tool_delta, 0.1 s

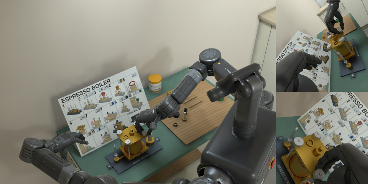R -33 1128 1003, -3 100 1, -87 -3 49, 14, tips 14 32 124, 25 62 126, 6 61 125, -10 43 56, -22 42 51. L -318 1072 856, 19 96 21, -61 28 -74, 96, tips 15 12 123, 21 -106 124, 4 -106 125, -13 -107 122, -28 -104 102. Base. Camera 1281, -4 66 75, 100 6 0

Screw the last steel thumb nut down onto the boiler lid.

R501501500500499522486t505522491i497486495m500491496r500500500l500500500 L500501500500500500500 B500500500
